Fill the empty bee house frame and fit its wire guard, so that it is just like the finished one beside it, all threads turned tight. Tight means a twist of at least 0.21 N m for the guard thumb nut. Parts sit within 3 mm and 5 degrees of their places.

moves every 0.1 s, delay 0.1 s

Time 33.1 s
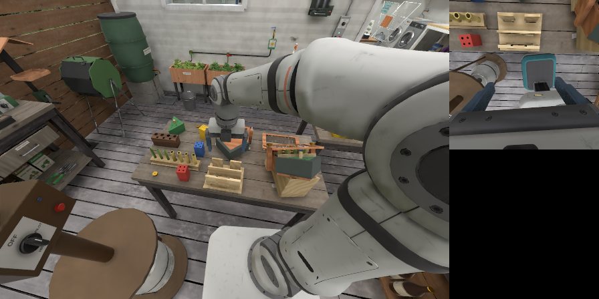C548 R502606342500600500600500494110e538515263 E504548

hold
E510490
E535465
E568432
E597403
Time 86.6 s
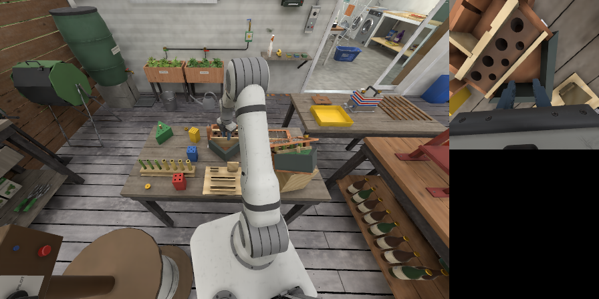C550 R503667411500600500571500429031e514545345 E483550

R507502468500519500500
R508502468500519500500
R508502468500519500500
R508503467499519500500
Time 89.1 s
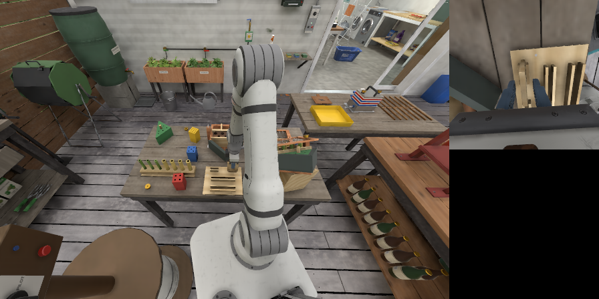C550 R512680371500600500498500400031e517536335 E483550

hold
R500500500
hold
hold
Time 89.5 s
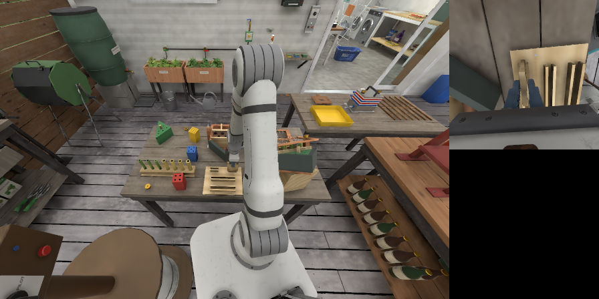C550 R512680372500600500497500400010e517536335 E483550

hold
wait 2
R500492500
R500482501500499500500
R500468504500497500500
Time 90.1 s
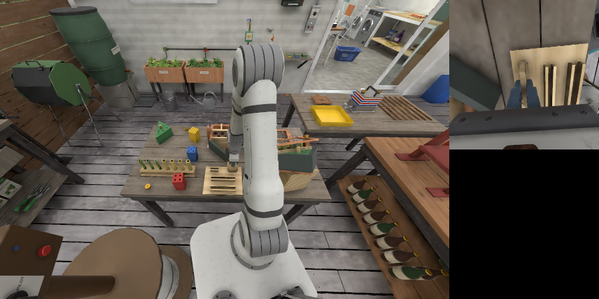C550 R512679371500600500497500400008e517535334 E483550

R500459508500495499500
R500460517500490499500
R499468525499485500500
R499476531499482500500
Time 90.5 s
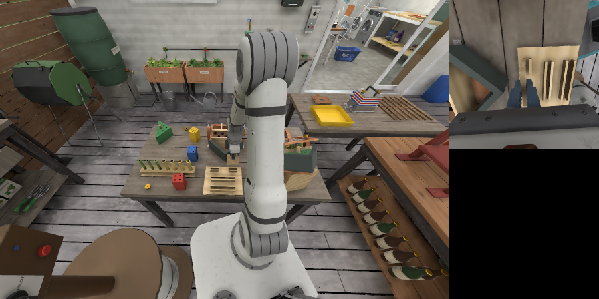C550 R512664376501600500506500400008e519528324 E483550

R499481533500481500500
R500485533500481500500
R500489533500481500500
R500493533500480500500
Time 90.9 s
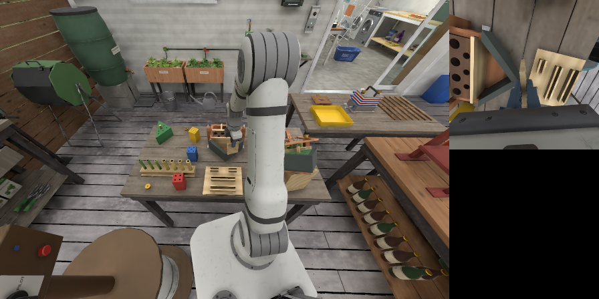C550 R511655389501600499533499405008e519529326 E483550

R499495533501480500500
R499496533501481501500
R499496532500481500500
R499496533500480500500
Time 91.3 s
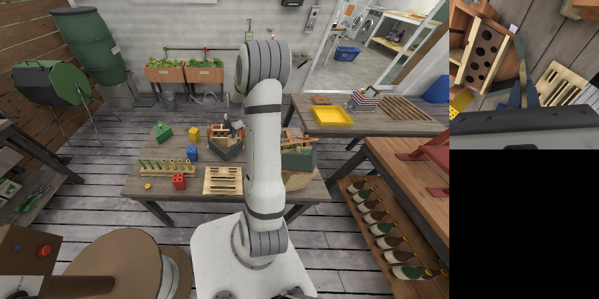C550 R511652403500600500558500419008e519534332 E483550

R499496533500480500500
R500496533500481500500
R500496532500481500500
R499496532501480500500
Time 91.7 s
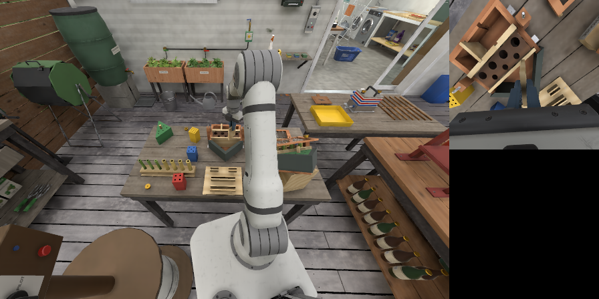C550 R511651417501600499579499439008e519541341 E483550

R499496533501480500500
R499496533500481500500
R499497533500481500500
R499497532500481500500
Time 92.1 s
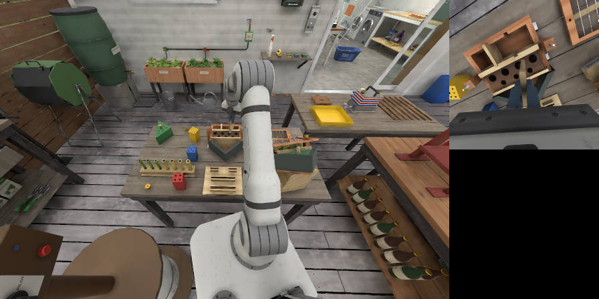C550 R511649431501600499593499464008e518549349 E483550

R500497531500481500500
R500504526501484500500
R500512520501488500500
R500516512500493500500
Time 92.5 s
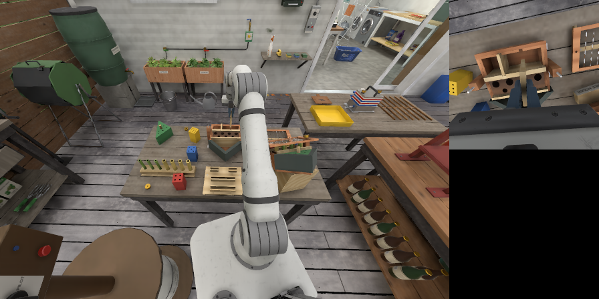C550 R510649444501600499600499490008e518560357 E483550

R500517506500497500500
R500511501
hold
hold
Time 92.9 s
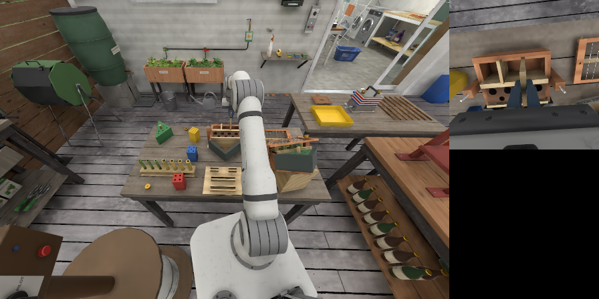C550 R510655447501600499600499497008e518566360 E483550

R500500500
hold
R500501500
R501503500500500501500
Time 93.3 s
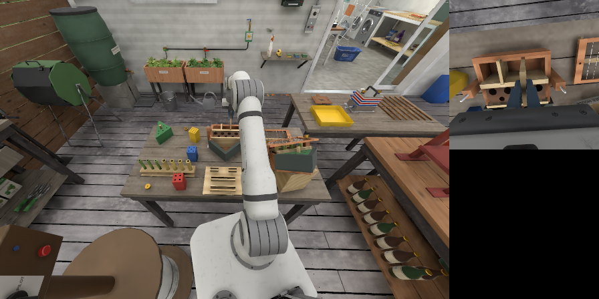C550 R510655447501600499600499497008e518565360 E483550

R501506500
R501507500
R500507500
R500508500
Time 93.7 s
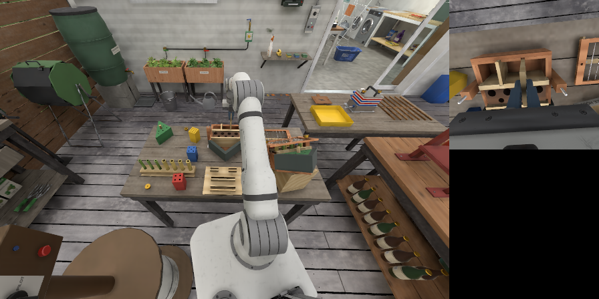C550 R510658447500600499600500497008e518566361 E483550

R500508500
R500508500
R500509499
R500513499
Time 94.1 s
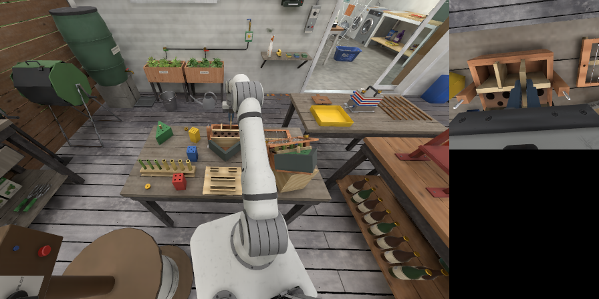C550 R510661447500600499600500497008e518568362 E483550

R500519500
R500525500
R500528500
R500528499
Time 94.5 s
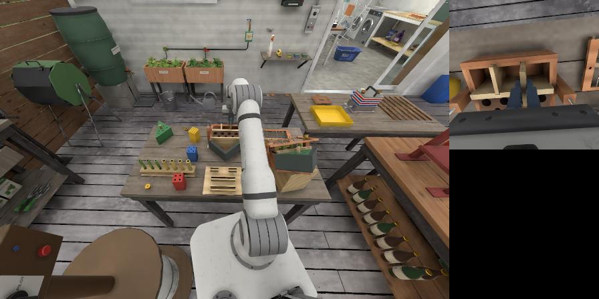C550 R510669447500600499600500497008e518572364 E483550

R500521500
R500514500
R500506500
hold
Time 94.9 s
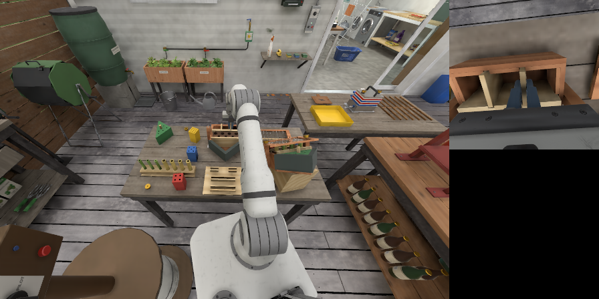C550 R510678447500600499600500497008e518576366 E483550

hold
R500500500500500500510
R500500500500500500508
hold
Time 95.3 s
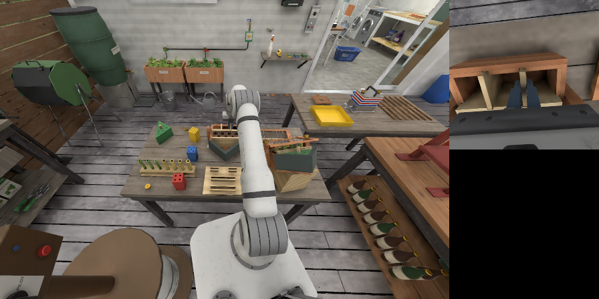C550 R510679447500600500600500497009e517577366 E483550

hold
R500498500
R500492500
R500484499
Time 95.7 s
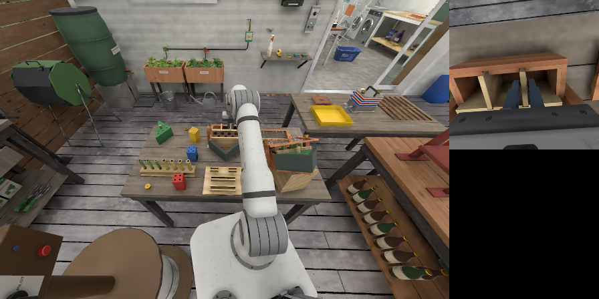C550 R510678447500600499600500497016e518577366 E483550

R498473497
R494465495500500500540
R484469487500500500540
R474479478500500500540
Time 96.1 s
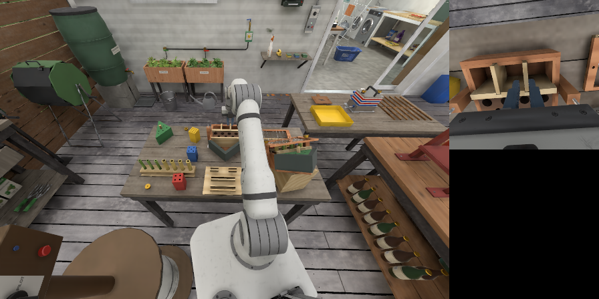C550 R508667446500600500600500497016e517570363 E483550

R465488471500499500540
R461494467500499500540
R460499466
R460501466
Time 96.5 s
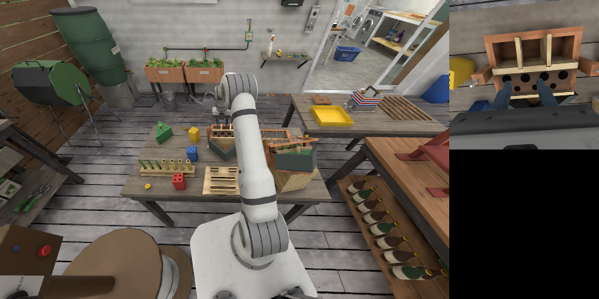C550 R494663433500600500600500498050e510559355 E483550

R459504466
R459506465
R459507465500499500500
R460507466
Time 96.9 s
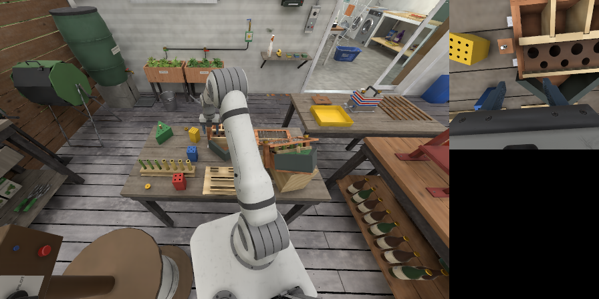C550 R477664419500600500600500498067e502552348 E483550

R460508466
R460508466
R462508468
R466506471499499500500
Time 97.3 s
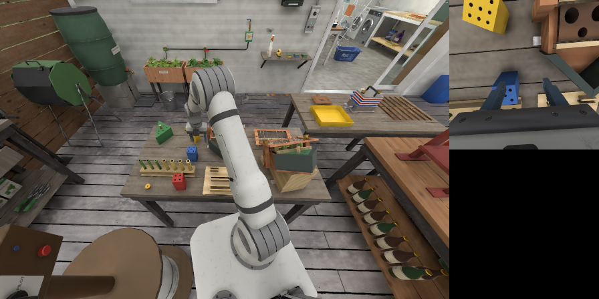C550 R459668404501600500600499499067e492549342 E483550

R474505479
R483503486
R493502493
R498500497
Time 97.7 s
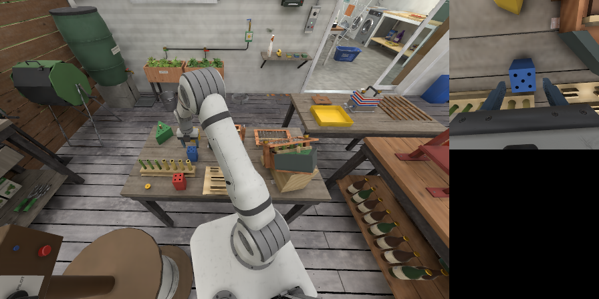C550 R450670396501600500600499499067e486549338 E483550

hold
hold
R500506501
R500512501
R500515501
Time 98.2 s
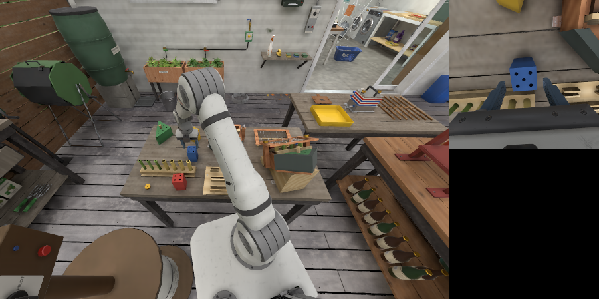C550 R449671396501600500600499499067e485550338 E483550

R500513500
R500508500
hold
R500500500
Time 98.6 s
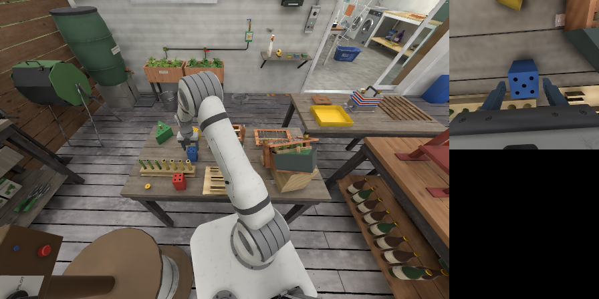C550 R449676396501600499600499499067e484553340 E483550

R501499499500500500460
R501499499500500500460
R500500500500500500460
R500500500500500500460
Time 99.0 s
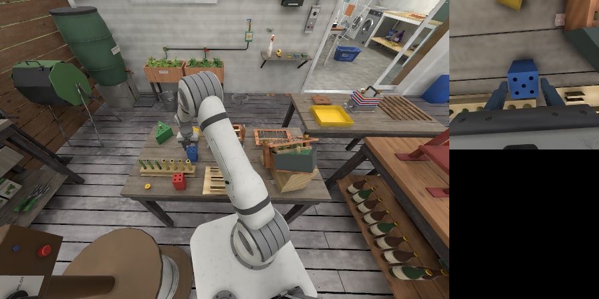C550 R450676396501600500600499499055e484552340 E483550

R500500500501500500490
R500500500501500500490
R500500500500500500490
hold
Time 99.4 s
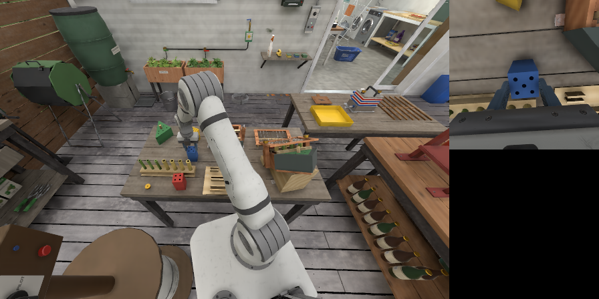C550 R450676396501600500600499499052e484552340 E483550

hold
R500500500
hold
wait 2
R500492500
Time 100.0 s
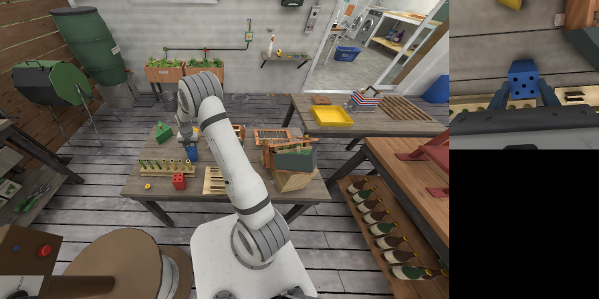C550 R450676396501600500600499499052e484553340 E483550

R502482501
R507468505
R515459511
R523457518
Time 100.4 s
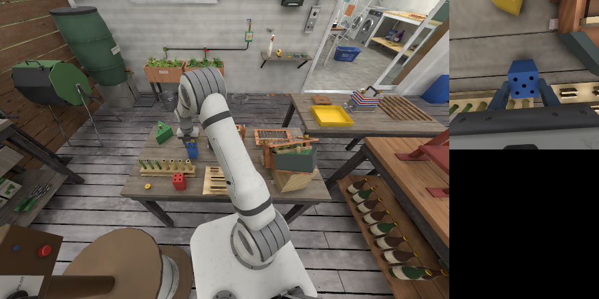C550 R452667398501600500600499499052e487549338 E483550

R530460522
R531464522500501500500
R530469521
R529478521
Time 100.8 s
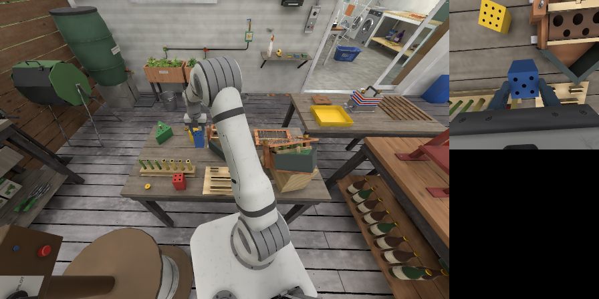C550 R464651407500600500600500499052e495542336 E483550

R531487523
R536493527
R542495531
R546495533
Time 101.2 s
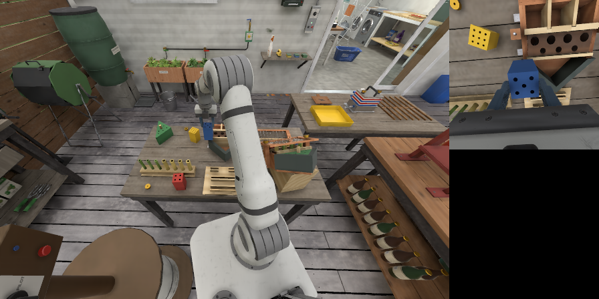C550 R478645417501600500600499498052e503543339 E483550

R546495533500501500500
R546495533
R546496533
R546495533
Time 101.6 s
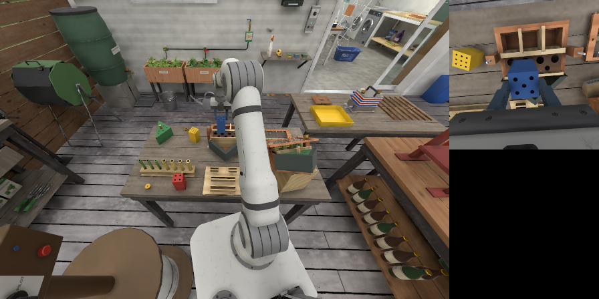C550 R497643431500600499600500498052e511548347 E483550

R544496532
R538503528
R530512522
R518517514
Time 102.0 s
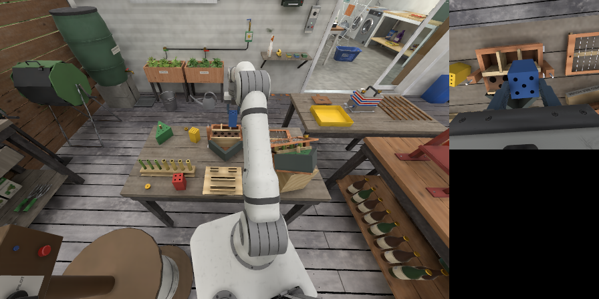C550 R515644444500600499600500498052e519557355 E483550

R508516506
R502510501
hold
hold
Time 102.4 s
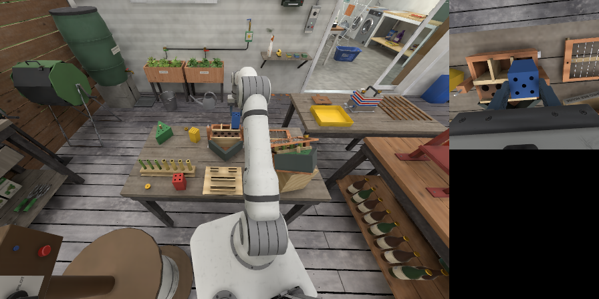C550 R518649447501600500600499498052e522562359 E483550

hold
hold
hold
R500499499
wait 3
R500501499
R499502499500500499500
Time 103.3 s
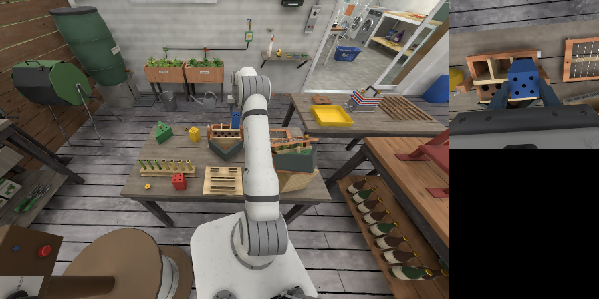C550 R518649447501600500600499498052e522562359 E483550

R499505500
R500507500
R501508500
R501508500
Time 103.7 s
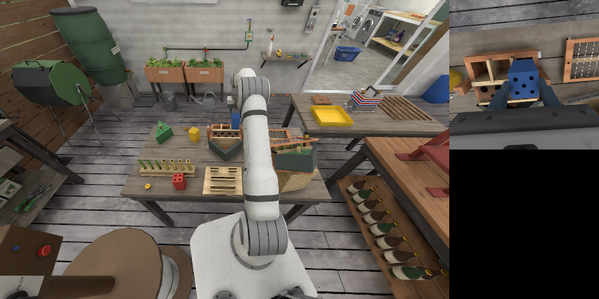C550 R518652446501600499600499498052e521563359 E483550

R500508500
R500508499
R500508499
R500511500
